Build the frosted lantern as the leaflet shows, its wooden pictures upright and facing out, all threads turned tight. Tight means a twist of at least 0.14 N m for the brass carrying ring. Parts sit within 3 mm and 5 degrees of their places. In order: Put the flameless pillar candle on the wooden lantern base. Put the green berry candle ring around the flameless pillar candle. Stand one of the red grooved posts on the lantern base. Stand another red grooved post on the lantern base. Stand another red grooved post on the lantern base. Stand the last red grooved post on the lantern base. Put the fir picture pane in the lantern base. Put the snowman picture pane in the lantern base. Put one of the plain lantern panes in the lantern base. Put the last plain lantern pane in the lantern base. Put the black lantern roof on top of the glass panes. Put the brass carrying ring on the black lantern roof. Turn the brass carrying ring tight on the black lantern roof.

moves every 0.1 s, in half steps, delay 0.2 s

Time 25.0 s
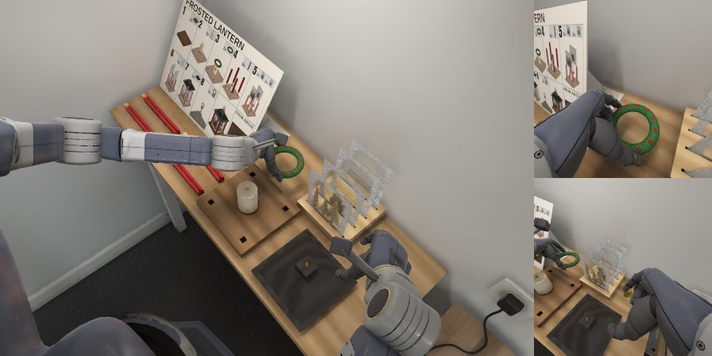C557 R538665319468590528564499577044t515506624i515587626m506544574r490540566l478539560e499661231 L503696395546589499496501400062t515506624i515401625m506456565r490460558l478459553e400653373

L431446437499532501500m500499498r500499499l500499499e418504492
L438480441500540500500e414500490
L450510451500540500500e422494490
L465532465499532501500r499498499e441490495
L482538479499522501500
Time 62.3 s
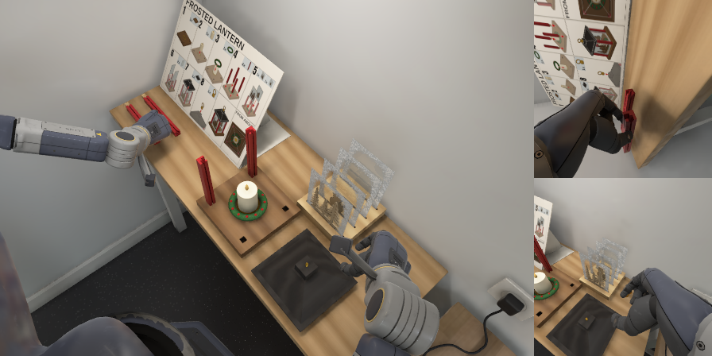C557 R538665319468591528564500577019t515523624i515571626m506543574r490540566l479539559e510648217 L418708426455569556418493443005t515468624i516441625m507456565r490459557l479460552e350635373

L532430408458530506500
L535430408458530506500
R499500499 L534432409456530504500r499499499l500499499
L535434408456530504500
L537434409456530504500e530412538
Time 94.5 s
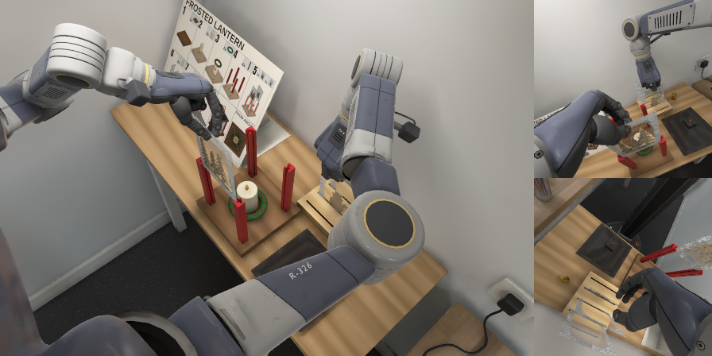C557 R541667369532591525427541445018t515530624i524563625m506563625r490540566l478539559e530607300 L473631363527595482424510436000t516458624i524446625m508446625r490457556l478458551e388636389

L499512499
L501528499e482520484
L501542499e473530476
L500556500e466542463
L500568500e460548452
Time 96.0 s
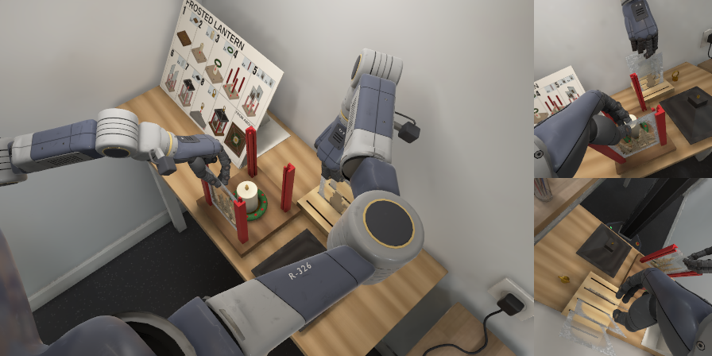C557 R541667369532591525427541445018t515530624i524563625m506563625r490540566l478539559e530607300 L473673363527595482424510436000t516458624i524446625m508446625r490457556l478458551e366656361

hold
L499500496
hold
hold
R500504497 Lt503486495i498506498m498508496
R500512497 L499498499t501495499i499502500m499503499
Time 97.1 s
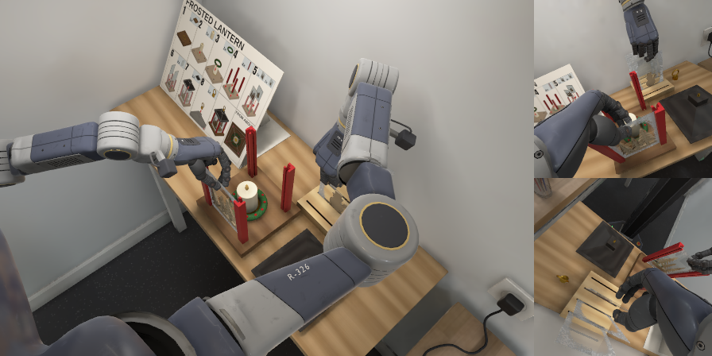C557 R541674370531591525428540444018t515530624i524563625m506563625r490540566l478539559e529610301 L473673363527595482424510436002t516461625i524444625m508444625r490457556l478458551e365656361

R499510496 L500470497t499507500i500496500m499495500r500501503l500501503
R500502497 L500466497r500502507l501502505
R500500497 L500466497m499499500r500501504l500501503
L499474499i500499500l500500502
L499484499r500500502l500500502
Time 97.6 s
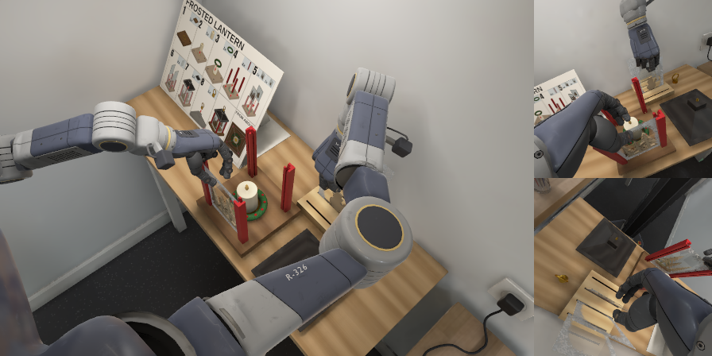C557 R541677369531591526428540444018t515530624i524563625m506563625r490540566l478539559e528612301 L474666363527595482424510436015t515468624i524438625m507438625r490460562l478460556e369656364

L499492496r500500502
Lr500500502
Lr500500502l501500502
L499500499r500500502
Rt500504500i500496500m500496500 Lt500501500i500499500m500499500
Rt500505500i500495500m500495500 Ll500501501
Rt500505500i500495500m500495500
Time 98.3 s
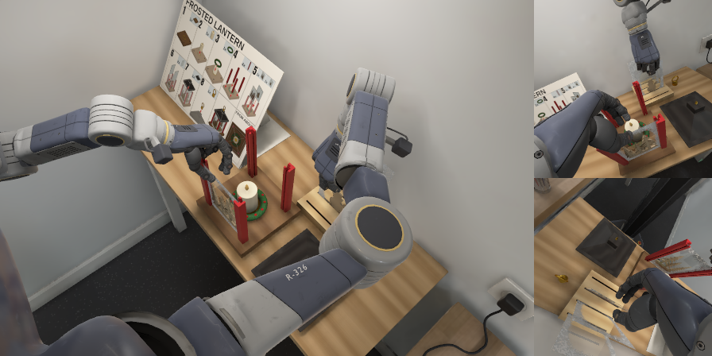C557 R541677369531591526428541444018t515530624i524563625m506563625r490540566l478539559e528612301 L473664363527595482424510436016t515468624i524437625m507438625r490460565l479460559e370655365

Rt500504500i500495500m500495500
Rt500504500i500495500m500495500
Rt500504500i500495500m500495500
Rt500504500i500495500m500495500
Rt500501500i500499500m500499500
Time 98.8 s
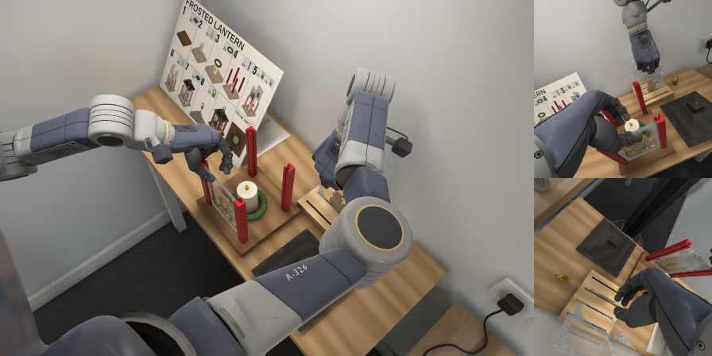C557 R541677369531591526428541444003t515537624i524555626m506555625r490540566l478539559e528612301 L473664363527595482424510436018t515469624i524437625m507437625r490460566l478461560e370655365

Rt501508497i499497498m500497498r500500499l501500499
Rt501516494i498495497m499494496r500500497l501500497
Rt502519492i498492496m499491495 L497498500
R499492499t502517493i498492497r500500497 L493496510
R497486497i498492497r500500497l501501498e501488501 L485494524499498501500
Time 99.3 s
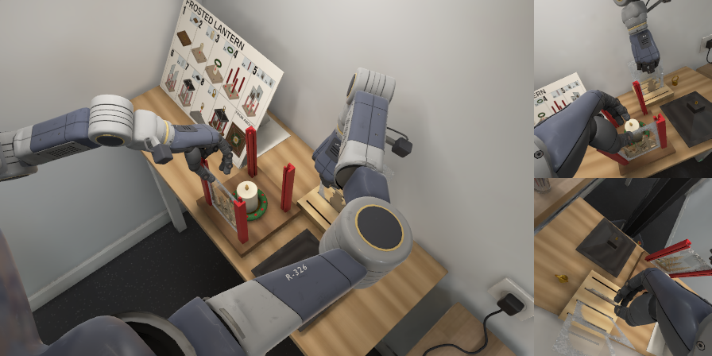C557 R541677369531591525428540444000t515540624i524553625m506554625r490540564l479539557e528612301 L473664363527595482424510436018t515469624i524437625m507437625r490460566l478461560e370655365

R496476496m499491495l501501498e504486499 L470490547500496503500
R493468493r500500497l500500498e508482491 L456486569499494504500
R484462484r500500497l500500498e516486484 L444484588499492504500
R476462479 L438484599500490506500
R469462475503504500500r500501497l500501498 L435488605500490506500
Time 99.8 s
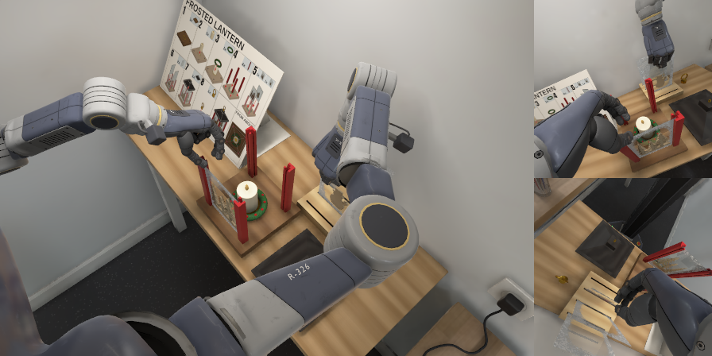C557 R540672369531591525428540444000t515540624i524553625m506553625r490540560l479540554e531608299 L466662376526595482426507433018t515469624i524436625m507437625r490460566l478461560e361650367

R465462473501510501500 L437494606497492506500e462464507
R469456480503518503500 L437500606497492506500e468466510
R472450492506528506500t501515494r500501499l500501499 L438506605500492506500e477472509
R476444501507538507500 L444508594500492506500e486480509
R482438507509544508500 L452508579499492504500e490482510
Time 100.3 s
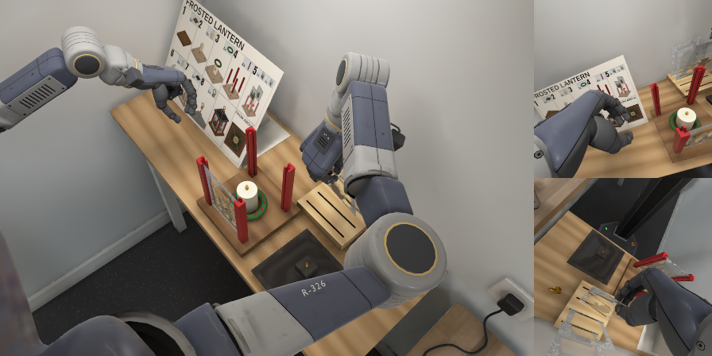C557 R532661363533591524422541453000t515541623i524553625m506553625r490541557l479541552e536606291 L449660406522596483432502427018t515469624i524436625m507437625r490460566l478461560e351642368

R482438510511546508500r499501499 L465508555500494503500
R482438510511546508500 L479504533
R482440507510546507500 L492500511501498501500
R483442509510546507500e506480494
R482444510511546508500e507478490
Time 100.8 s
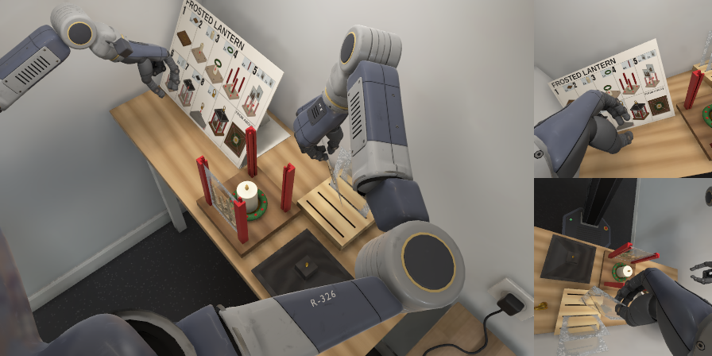C557 R526645366535592518407537492000t515541623i524553625m506553625r490542556l478542551e538603288 L439662423520596483435500424018t515469624i524436625m507437625r490460566l478461560e350639370

R483446509510546510500
R483450509511546508500
R483454511510546507500
R483456511510546507500
R483458509510546507500
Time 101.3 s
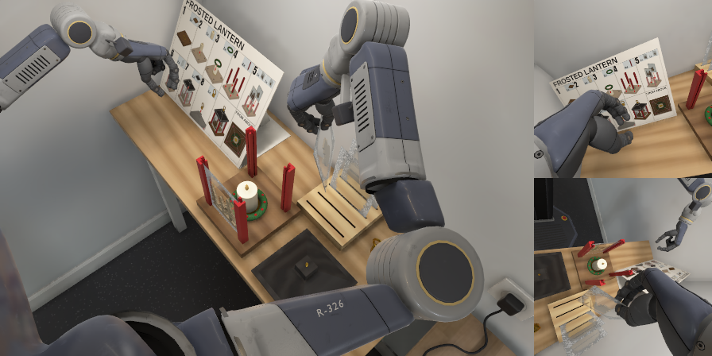C557 R521630370534593511412527540000t515541623i524553625m506553625r490542556l478542551e540598286 L439662422520597483436500424018t515469624i524436625m507437625r490460566l478461560e350639370

R483462509511548508500e504482490
R483466509511548508500
R483470509510546507500
R483472509510546507500 L499498499
R482476510511546508500
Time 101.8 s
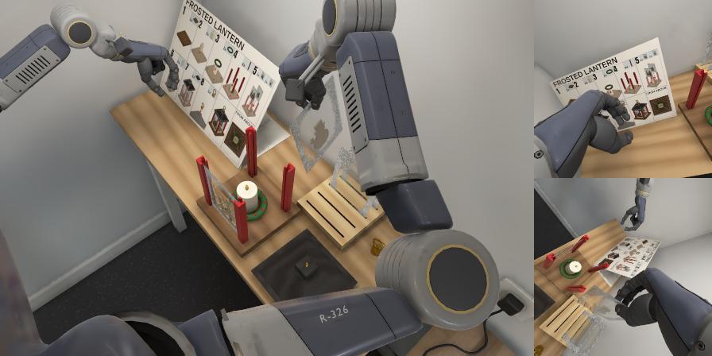C557 R517621373531595506434517573000t515541623i524553625m506553625r490542556l478542551e540594284 L439662422520597483436500424018t515469624i524436625m507437625r490460566l478461560e350639370

R483480509511546508500e499482501
R483484509511546508500e497476503
R483488509510548507500
R483494509509548508500
R483494509510546510500
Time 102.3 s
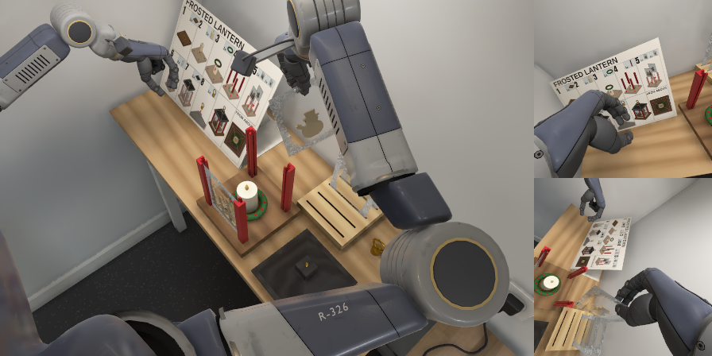C557 R512616376526597503470505595000t515541623i524553625m506553625r490542556l478542551e540589284 L439662423520597483436500424018t515469624i524436625m507437625r490460566l478461560e350639370

R483498509511546508500
R483500509510546507500
R483504509510546507500t501514495i498491497r500501499
R483506509510548507500e483486528
R483508509510548507500e482486530
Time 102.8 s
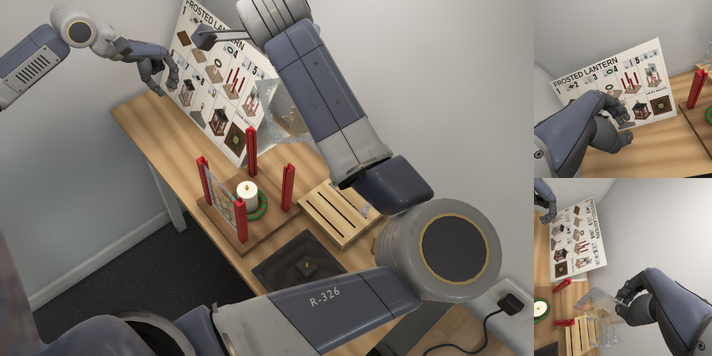C557 R508616379519598501513496599000t515541623i524553625m506553625r490542556l478542551e537586290 L439662423520597483436500424018t515469624i524436625m507437625r490460566l478461560e350639370

R484510507511546508500e477496537
R484514507511546508500e476504538
R484516507509546508500e475500537
R484518507509546508500
R484516507510542507500
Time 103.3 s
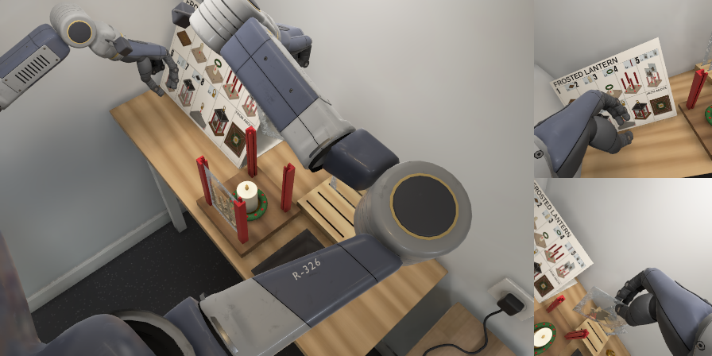C557 R503620383512599504558490581000t515541624i524553625m506553625r490543556l478542551e531585299 L439663423520597483436500424018t515469624i524436625m507437625r490460566l478461560e350639370

R486520503509532506500
R492520500506524503500
R496514499501514501500
R500510497
R500504497
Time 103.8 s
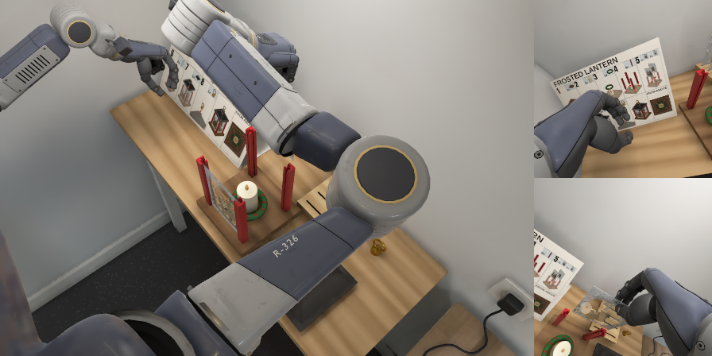C557 R500625385509599507579488561000t515541624i524553625m506553625r490543556l478542551e526588306 L439662423520597483436500424018t515469624i524436625m507437625r490460566l478461560e350639370

hold
hold
R499500496503498503500
R497504494506498503500
R499506493507496504500
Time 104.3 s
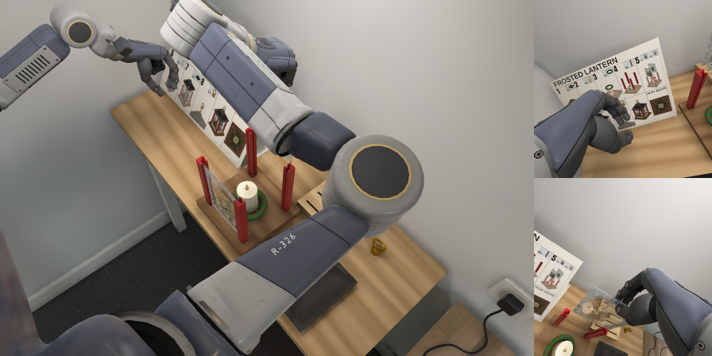C557 R499626385508599507578489561000t515541624i524553625m506553625r490543556l478542551e526588306 L439662423520597483436500424018t515469624i524436625m507437625r490460566l478461560e350639370

R500506494504496504500
R500504494503498503500
hold
hold
hold
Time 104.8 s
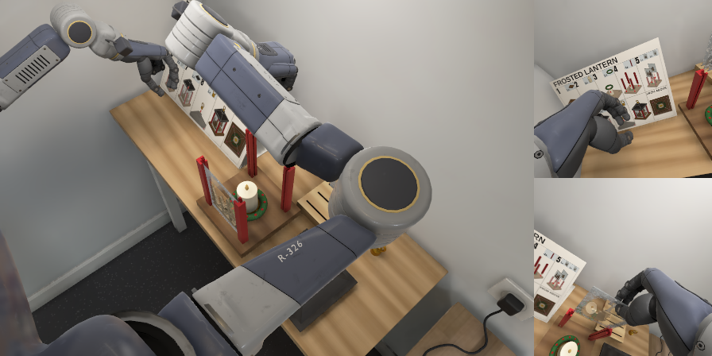C557 R499628384506599511577489562000t515541624i524553625m506553625r490543556l478542551e528590304 L439662423520597483436500424018t515469624i524436625m507437625r490460566l478461560e350639370

Rt500514495i498491496m500492496
hold
R504498496
hold
hold
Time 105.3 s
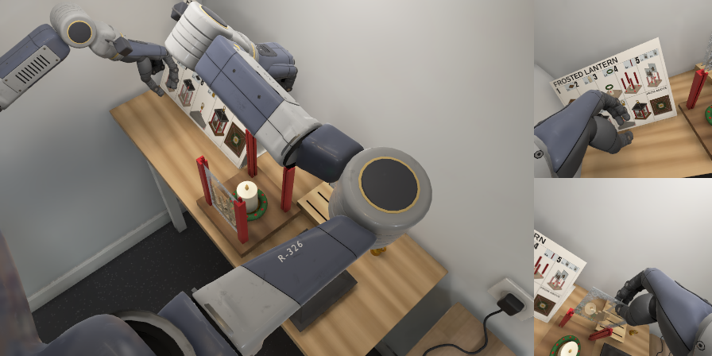C557 R499628384506599511577489562000t515541624i524552625m507553625r490543556l478542551e528590304 L439662423520597483436500424018t515469624i524436625m507437625r490460566l478461560e350639370

hold
R500496497499504499500
R500496497496514496500e484484516
R497498497496514496500
R497504497499508499500
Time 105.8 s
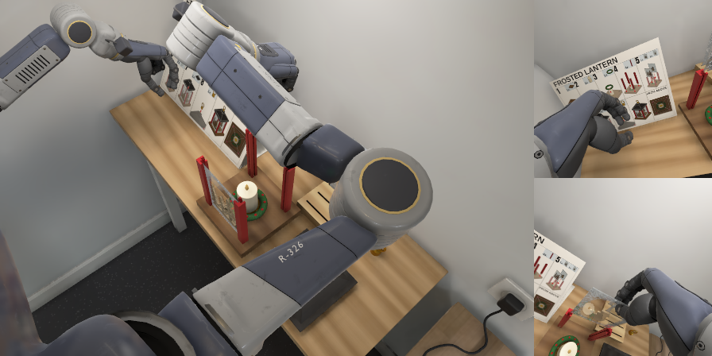C557 R500627384507599510579489560000t515541624i524552625m507554625r490543556l478542551e527589305 L439662423520597483436500424018t515469624i524436625m507437625r490460566l478461560e350639370

R500508497
R501510496500500500500
R501510496t502514494m499491495
R500510497
R499508496
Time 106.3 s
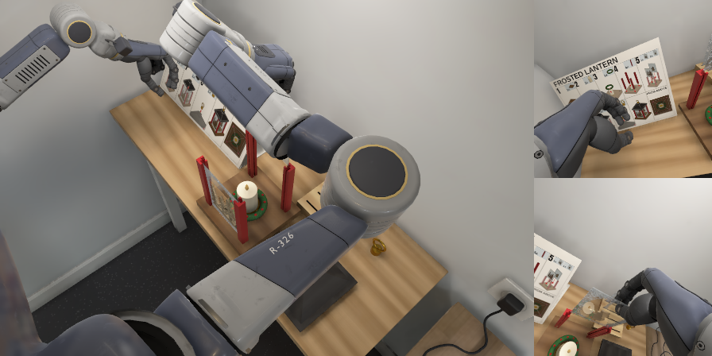C557 R499629384508599508582488556000t515541624i524552625m507554625r490543556l478542551e526590306 L439662423520597483436500424018t515469624i524436625m507437625r490460566l478461560e350639370

R499504496
hold
hold
hold
hold
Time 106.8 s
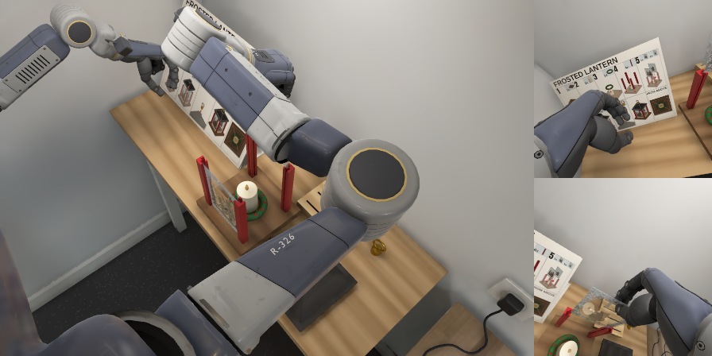C557 R499631384508599508582489556000t515541623i524552625m507553625r490543556l478542551e526591306 L439662423520597483436500424018t515469624i524436625m507437625r490460566l478461560e350639370

R500504497
R501512499
R501528499
R504542499
R504558499e503526500
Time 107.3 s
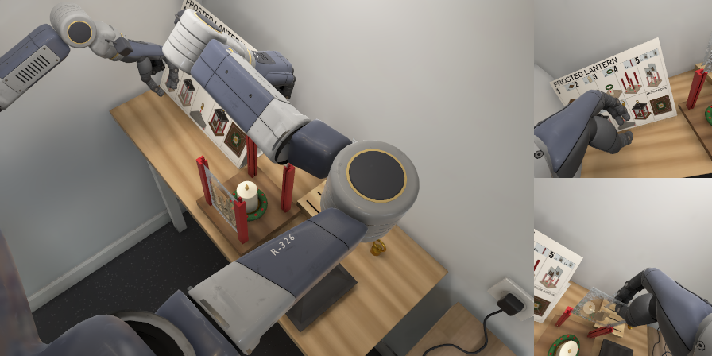C557 R500635385508599508582488556000t515541623i524552625m507553625r490543556l478542551e526593306 L439662423520597483436500424018t515469624i524436625m507437625r490460566l478461560e350639370

R504568499
R501578499
R500582497
R500584497e496542499
R500580497e494536500
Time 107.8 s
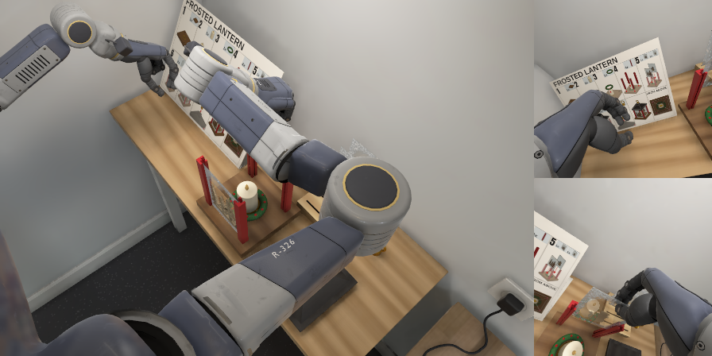C557 R500652385508599508582489556000t515541623i524552625m507553625r490543556l478542551e526603306 L439662423520597483436500424018t515469624i524436625m507437625r490460566l478461560e350639370

R500568497e493530501
R500554497
R501536496
R501522496
R501512496
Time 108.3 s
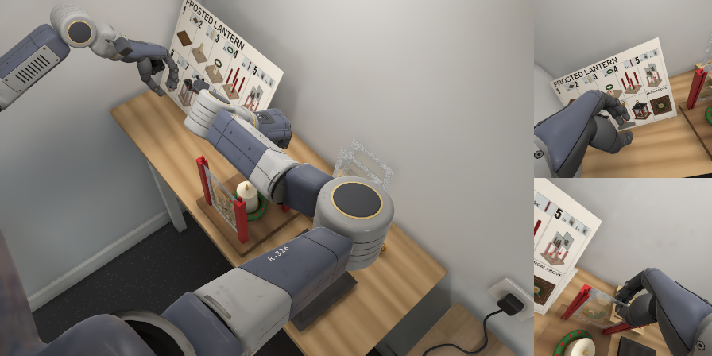C557 R500671385508599508582489556000t515541623i524552625m507553625r490543556l478542551e524611306 L439662423520597483436500424018t515469624i524436625m507437625r490460566l478461560e350639370

R500506497
hold
Rt502513495m498490495
hold
hold
Rt501507498i499496499m500495498
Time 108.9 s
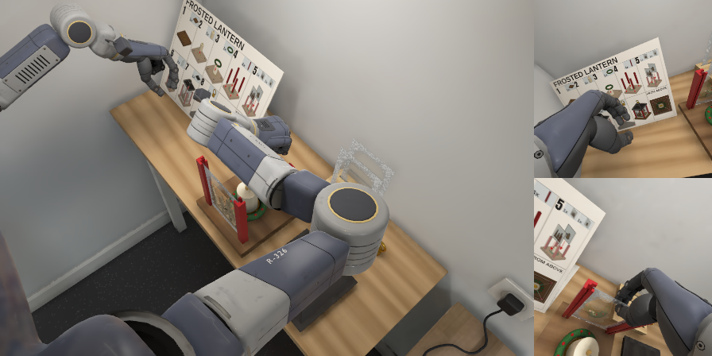C557 R500674385508599508582489556000t515540624i524552625m507554625r490543556l478542551e524612306 L439662423520597483436500424018t515469624i524436625m507437625r490460566l478461560e350639370

Rt500501500i500501500m501500500
R500496497t500499500i500502500m501502500
R500496497t500498500i500503500m500503500
R500494497t500496500i500503500m500504500
R501488496t500492500i500508500m500508500r500499502l500499502
R501476496i500508500m500507500r500498506l500500503
R504466496r500499504l500499503
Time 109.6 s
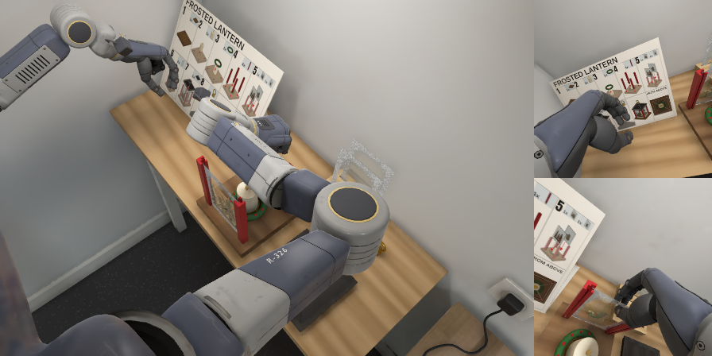C557 R500672385508599508582489556007t515536624i524557625m507559626r490542556l478541551e524611306 L439662423520597483436500424018t515469624i524436625m507437625r490460566l478461560e350639370

R518462493503500503500m499501500r500498504l501497504e516476490
R537462491506500506500m499500500r500499505l501498504
R565468486509498508500 L501498496
R589478481511498511500t500499501r500501503
R603490478514496514500r500500502l500500502e553504409
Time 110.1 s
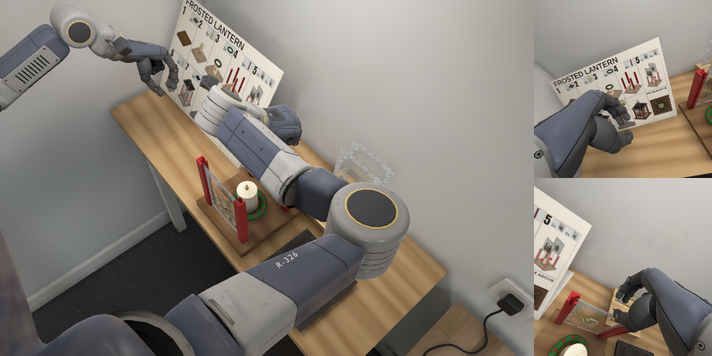C557 R508663384505599512582489556017t515531624i524563625m506563625r490540564l479539557e531607299 L439662423520597483436500424018t515469624i524436625m507437625r490460566l478461560e350639370

R609498478516496516500e545510407
R612506478516498513500r500500501e535516408
R610514480516498513500e524520419
R599518480513498513500e514524432
R585518483511498511500e507522448
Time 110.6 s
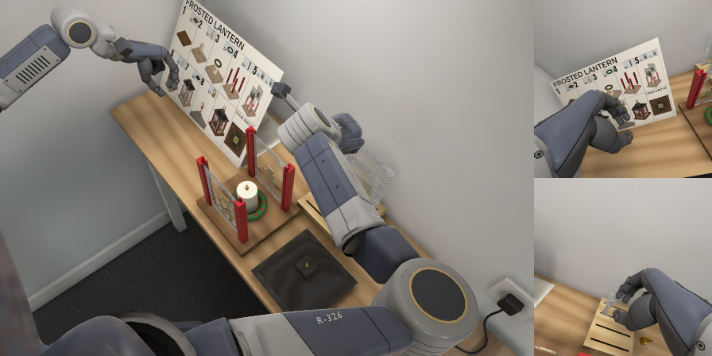C557 R537664380492596525582492557018t515530625i524563625m506563625r490540566l478539559e542610275 L439662422520597483436500424018t515469624i524436625m507437625r490460566l478461560e350639370

R558514487510498507500e504512467
R534508491507500504500
R516502496
hold
hold
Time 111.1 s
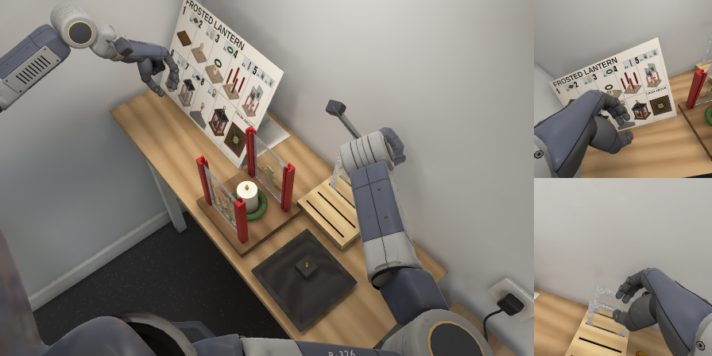C557 R552667377485594532581494558018t515530625i524563625m506563625r490540566l478539559e543613266 L439662422520597483436500424018t515469624i524436625m507437625r490460566l478461560e350639370

hold
R497500497
hold
R500506497
R501514499500498500500
R500524500
R499532499
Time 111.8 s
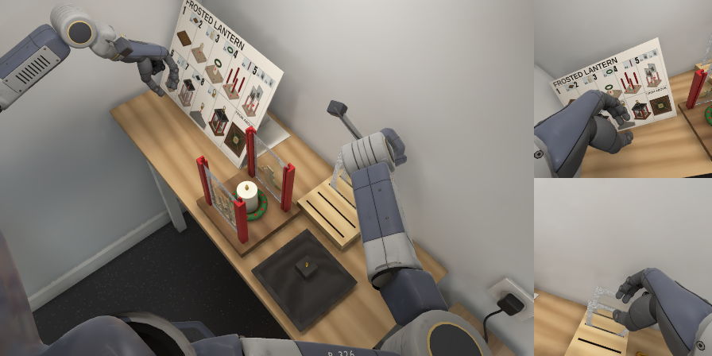C557 R552668377485594531581494558018t515530625i524563625m506563625r490540566l478539559e543614267 L439662422520597483436500424018t515469624i524436625m507437625r490460566l478461560e350639370

R500532497
R500528497
R500520497
R500512497e499500507
hold
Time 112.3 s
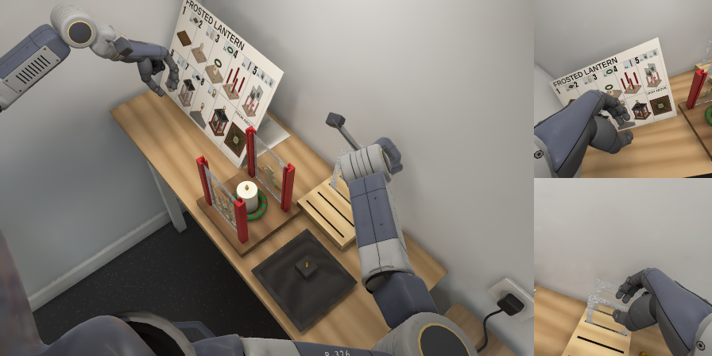C557 R552676377485594531581494558018t515530625i524563625m506563625r490540566l478539559e541619267 L439662422520597483436500424018t515469624i524436625m507437625r490460566l478461560e350639370

hold
hold
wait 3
R496498499
hold
hold
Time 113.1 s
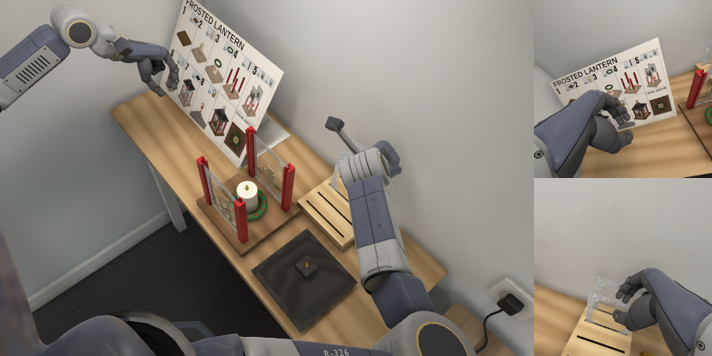C557 R551677378485594531581494558018t515530625i524563625m506563625r490540566l478539559e541619267 L439662422520597483436500424018t515469624i524436625m507437625r490460566l478461560e350639370

hold
Rt500506500i500495500m500495500
hold
Rt500506500i500495500m500494500
Rt500506500i500495500m500494500
Rt500506500i500495500m500494500
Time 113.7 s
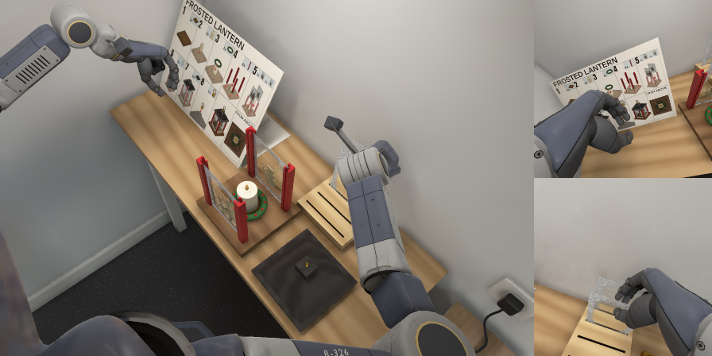C557 R551677378485594531581494558007t515536625i524558625m506558626r490540566l478539559e541619267 L439662422520597483436500424018t515469624i524436625m507437625r490460566l478461560e350639370

Rt500506500i500495500m500494500
R500496497t500504499i500496500m500498499
R500490497t501509497i499497499m500496498r500500499
R499478499t502516493i498495497m499493495r500500497l501500497
R499462499t502520492i498493496m499491495
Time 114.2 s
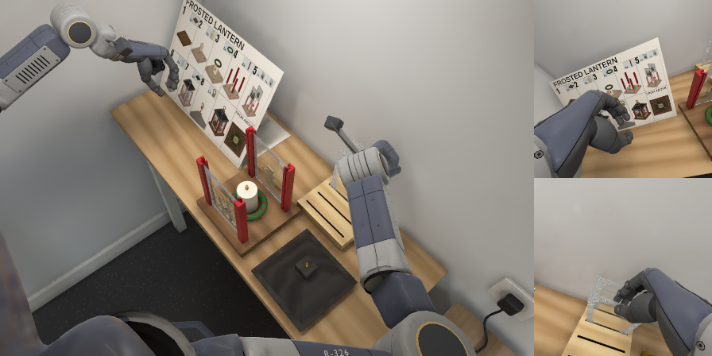C557 R551676377485594531581494558000t515540625i524553626m506554626r490540566l478539559e542618267 L439662422520597483436500424018t515469624i524436625m507437625r490460566l478461560e350639370

R497446497500498500500r500500497
R496430496500496500500i498492497m499490495r500500497l501501497e511458497
R489416492500490500500
R479402490500482500500r500500497
R469396489501472501500r500500497l500500498e510448482
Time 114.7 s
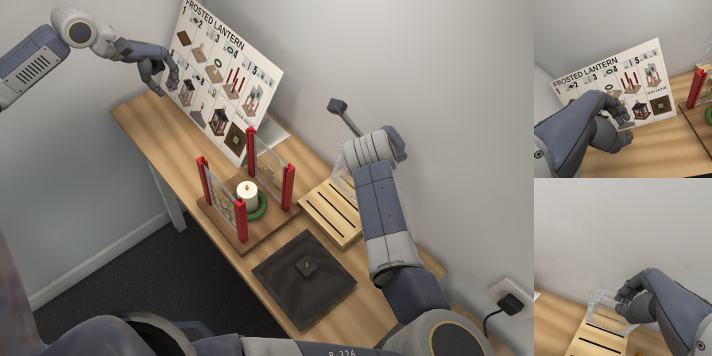C557 R550661377484594531579494561000t515542624i523554625m506553625r490540561l479540555e544610266 L439662422520597483436500424018t515469624i524436625m507437625r490460566l478461560e350639370

R458394486501464501500e507452482
R450400485501458499500i498491496r500501497l500500498e504462484
R448410482501454499500e503470489
R445420482501452501500e501482496
R446426483501452501500r500501499l500501499e500490503 Le501500504
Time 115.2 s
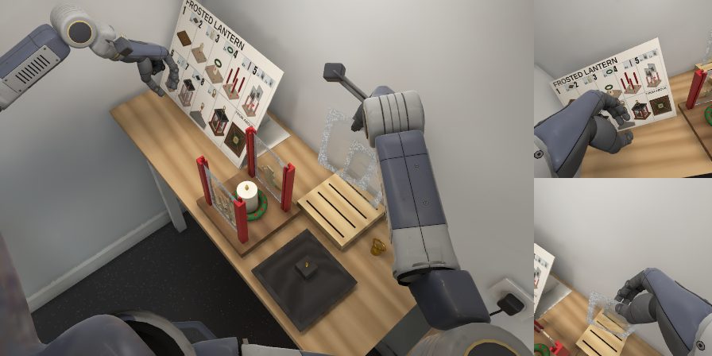C557 R538634373475594524554493584000t515542624i523554625m505553625r490541557l479540552e546598260 L439663422520597483436500424018t515469624i524436625m507437625r490460566l478461560e350639369

R446434483501452501500e500494508
R445444482501452501500
R445452482500452500500r499501499l500501499
R443460483500452500500
R443468483501452501500
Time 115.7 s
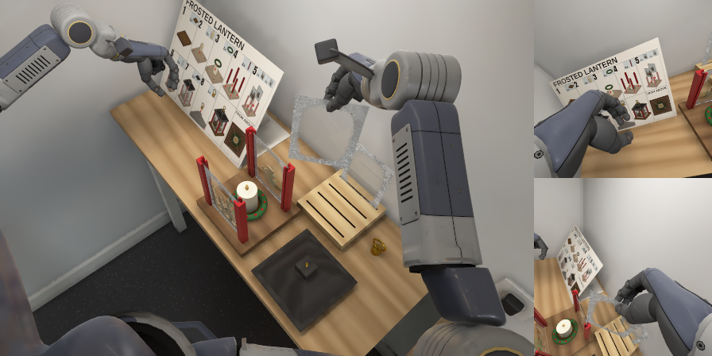C557 R523618369466593511512492599000t515542624i523554625m505553625r490542556l478541551e546597263 L439662422520597483436500424018t515469624i524436625m507437625r490460566l478461560e350639370

R443476483501454501500e496502530
R445486482501454499500
R443496483501452499500
R446512483501454501500
R450532485501458501500
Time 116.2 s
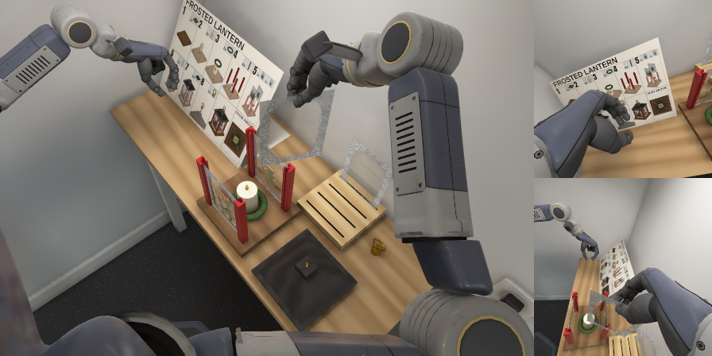C557 R506613364465594495463491593000t515542624i523554625m505553625r490542556l478542551e544598271 L439662422520597483436500424018t515469624i524436625m507437625r490460566l478461560e350639370

R458546486500466500500
R469552489500476500500e493528513
R483542492500486500500
R494524494500494500500
R499512496
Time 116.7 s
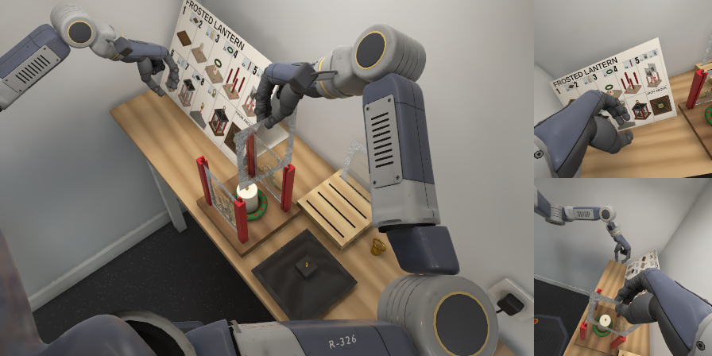C557 R498624361467593487443491581000t515542624i523554625m505553625r490542556l478542551e542606276 L439662423520597483436500424018t515469624i524436625m507437625r490460566l478461560e350639370

hold
hold
hold
R500500497500498500500
R500504497500494500500
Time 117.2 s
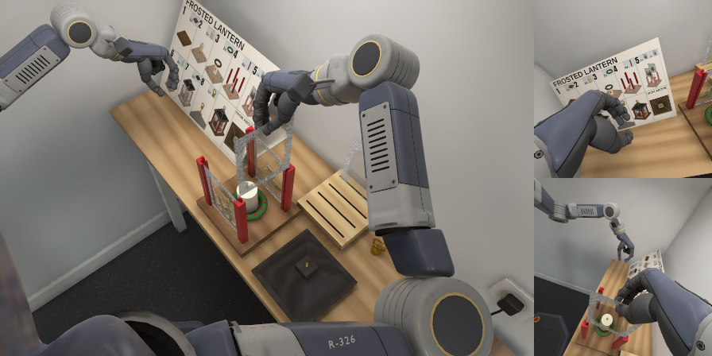C557 R498626361467593487442491581000t515542624i523554625m505553625r490542556l478542551e542607276 L439662422520597483436500424018t515469624i524436625m507437625r490460566l478461560e350639370

R499508499500492500500t501518493i499492497r500501500
R499508499501494499500
R500510497501494499500
R499510496
R499510496
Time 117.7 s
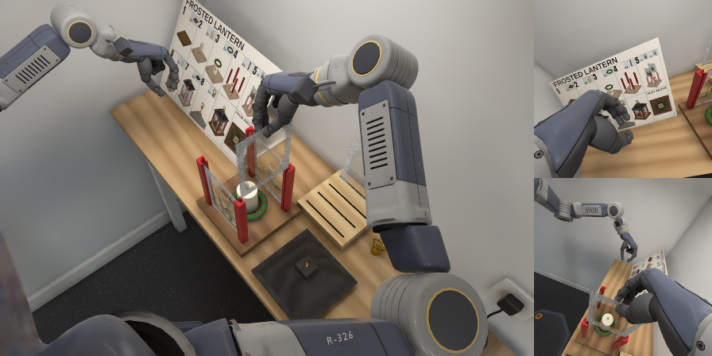C557 R498628361468594486438491578000t514542624i524554625m505553625r490543556l478542550e541608278 L439662423520597483436500424018t515469624i524436625m507437625r490460566l478461560e350639370

R500508497
R500508497
R500508497
R500508497
hold
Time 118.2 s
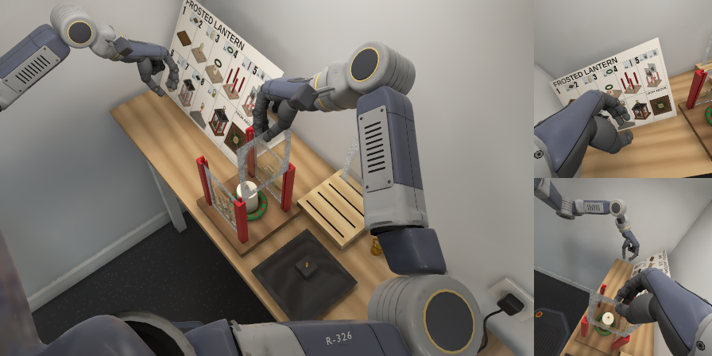C557 R498631361468594485437491577000t514542624i524554625m505553625r490543556l478542550e541610278 L439662422520597483436500424018t515469624i524436625m507437625r490460566l478461560e350639370

hold
R499500496
R499504496
R500514497
R500528497e499510499
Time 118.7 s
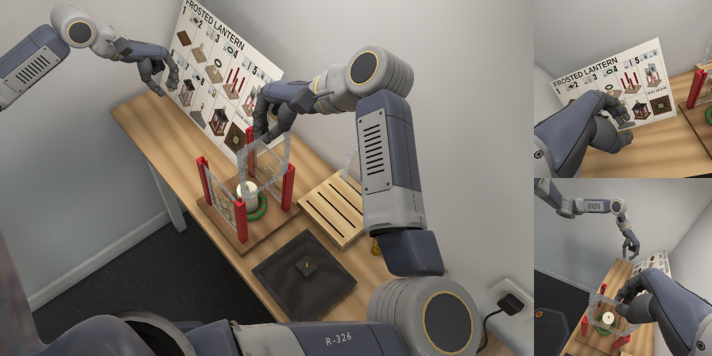C557 R498632361468594485437491577000t514542624i524554625m505553625r490543556l478542550e541611277 L439662422520597483436500424018t515469624i524436625m507437625r490460566l478461560e350639370

R500542497e497518494
R500556497e494530494
R500568497e493534493
R500578497e490540493
R501582496e487542493
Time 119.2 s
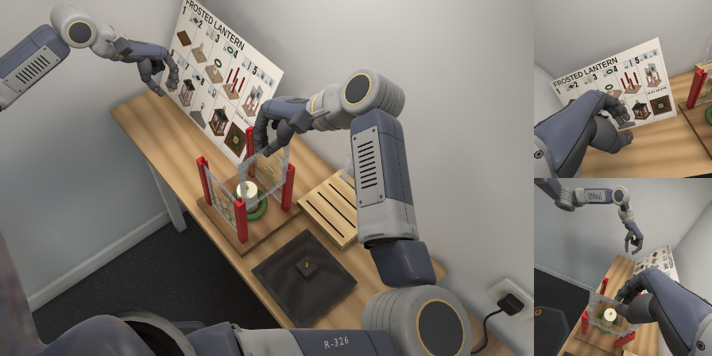C557 R498645361468594485437491577000t514542624i524554625m505553625r490543556l478542550e540617275 L439663422520597483436500424018t515469624i524436625m507437625r490460566l478461560e350639370

R499584496e486542494
R500580497e484538496
R500570497e486532500
R499554499e487524501
R500536497e492516503
